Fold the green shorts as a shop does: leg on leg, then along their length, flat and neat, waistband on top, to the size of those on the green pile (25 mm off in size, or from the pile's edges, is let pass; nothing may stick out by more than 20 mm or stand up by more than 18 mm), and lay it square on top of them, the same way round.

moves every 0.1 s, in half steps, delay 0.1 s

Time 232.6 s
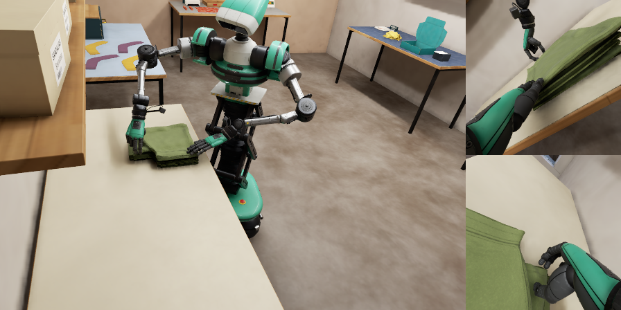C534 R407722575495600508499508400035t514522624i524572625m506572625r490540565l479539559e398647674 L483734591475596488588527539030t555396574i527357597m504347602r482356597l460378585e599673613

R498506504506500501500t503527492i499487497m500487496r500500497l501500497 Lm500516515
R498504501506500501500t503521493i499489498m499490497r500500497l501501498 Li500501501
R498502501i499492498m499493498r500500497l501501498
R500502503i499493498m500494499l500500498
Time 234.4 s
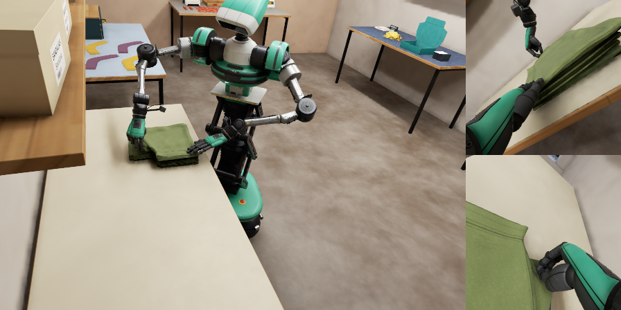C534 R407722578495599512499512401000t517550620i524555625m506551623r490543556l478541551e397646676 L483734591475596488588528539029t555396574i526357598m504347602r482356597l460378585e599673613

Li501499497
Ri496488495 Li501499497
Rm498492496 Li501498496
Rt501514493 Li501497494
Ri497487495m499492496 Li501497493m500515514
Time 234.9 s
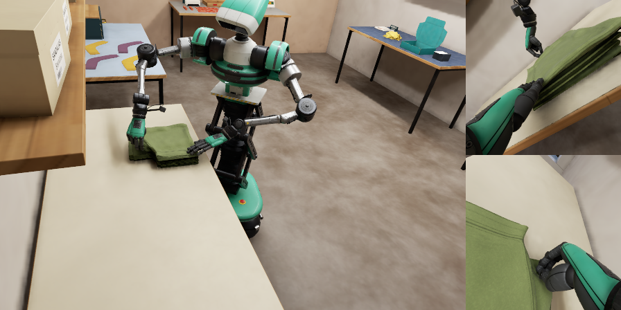C534 R407722578495599512499512401000t516551620i523555625m505550622r490543556l478541551e397646676 L483734591475596488588527539030t555396574i527357597m504347602r482356597l460378585e599673613

Li500496492
Li500497494
Rt502514493 Li499501502r500500501
Ri497487494 Li499505508
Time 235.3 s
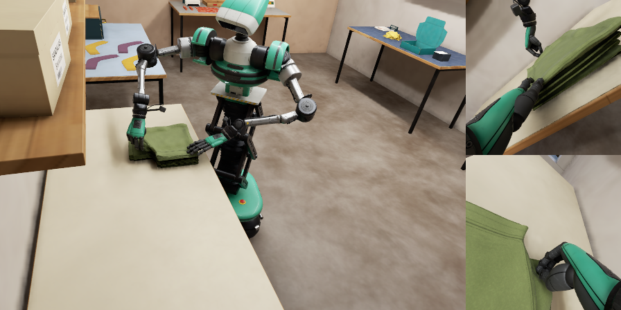C534 R407722579495599512499512401000t516551620i524555625m506549622r490543556l478541551e397646676 L483734591475596488588527539032t555396574i527353590m504346601r482356597l460378585e599673613

Li500504507r500500501
Li500502503
hold
Lm500516515
R499498498 Li500501501
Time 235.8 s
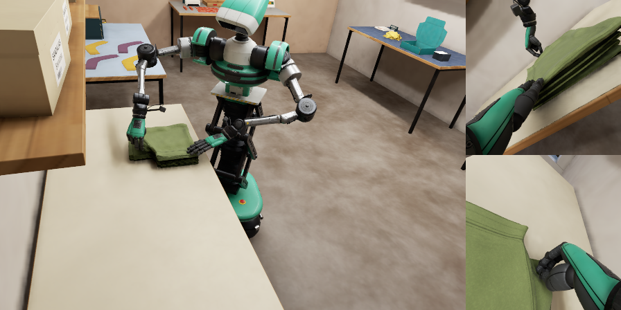C534 R407722578495599512499512401000t516551620i524555625m506549622r490543556l478541551e397646676 L483734591475596488588527539030t555396574i527356596m504346601r482355597l460378585e599673613

R499494496i497487495
R500490493t501507497i498491496m500497498r500499502l500499501 Lm500516516
R500488493t499494502i499499499m500504501r500498507l501498505
R499486496t499485504i500503500m501508503l501497506 Li500501502
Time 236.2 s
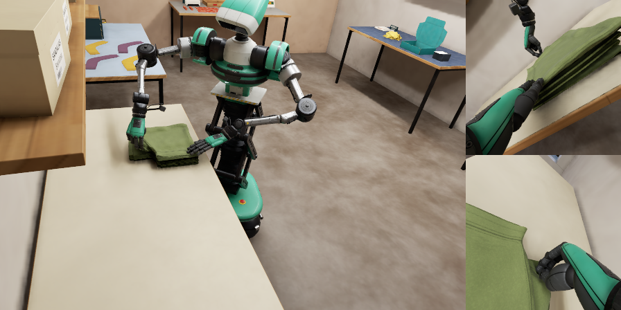C534 R407721578495599513499513401000t517551620i524555625m506549622r490543556l478541551e397646676 L483734591475596488588527539030t555396574i527356596m504346602r482355597l460378585e599673613

R499486496t498485504i500503500m501508502r500499504l501499506
R496486495t498485504i500503500m501508502r500500502l500500504 Lm501515514
R496488495i500503500r500500502 Li499500500m501515513
R498488497t500493500i500506500m500506500 Li500499499
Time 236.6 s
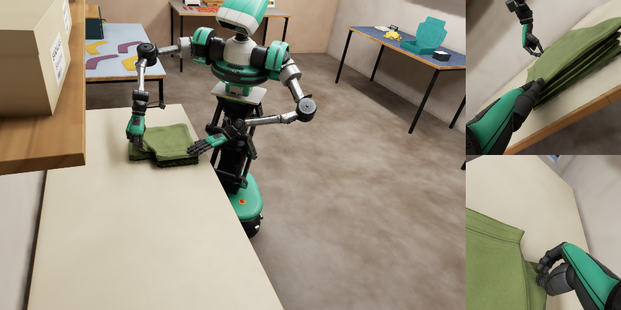C534 R407718577495599512499512401007t515537624i524558625m507558625r490541563l479539558e397645676 L483734591475596488588528539030t555396574i527356597m504347603r482355597l460378585e599673614

R497490500498500501500t500497500i500503500m500503500r500500502 Li500499498m500516513
R497490502497500502500t500493500i500507500m500507500
R494490505497500502500t500497500i500502500m500503500r500499501
R492492506495502504500t500492500i500507500m500507500r500499501 Li500499498
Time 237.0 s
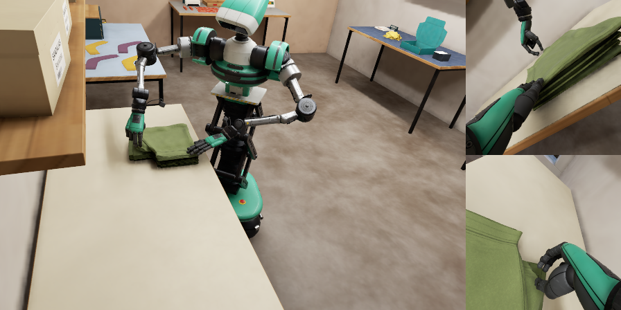C534 R406715578494599511499511401020t515529624i524565625m507565625r490541565l479539559e396644677 L483734591475596488588527539030t555396574i527357597m504347602r482355597l460378585e599673613

R493494508492502503500t500497500i500502500m500502500 Li500500498
R492494509492500506500t500493500i500507500m500507500 Li500499497
R493496510494500505500t500498500i500503500m500502500 Li500498496m501515515
R493496510494500505500t500493500i500508500m500507500 Li501497494r500501500
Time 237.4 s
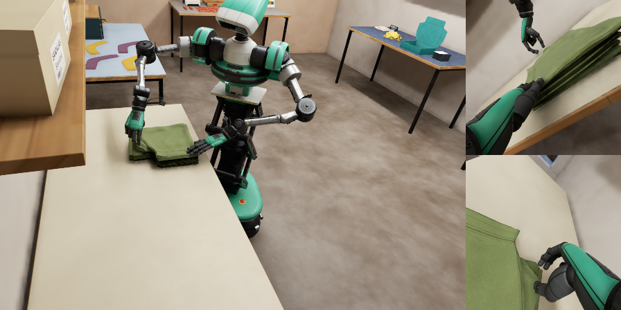C534 R404713579490599506498506400032t515523624i524570625m507571625r490540566l479539559e395643681 L483734591475596488588527539030t555396574i526357598m504347602r482355597l460378585e599673613

R493498508494500505500t500498500i500502500m500502500 Li501496493
R493500508495502504500t501493500i500507500m500507500 Li501496491
R495500506495500504500t501492500i500507500m500507500 Li501495490
Li500499498
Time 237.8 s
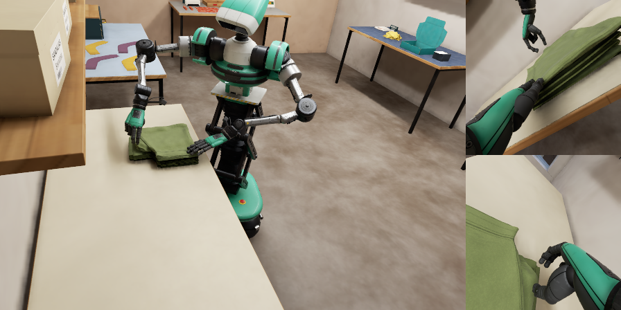C534 R403712581487599501498501400043t515518624i524577625m507576625r490540566l479539559e393643685 L483734591475596488588527539032t555396574i527353592m505346602r482355597l460378585e599673613

R497502500500500500500t500496500i500503500 Li499504506m500516515
R499502498 Li499506509
Li500504506
Li500501502
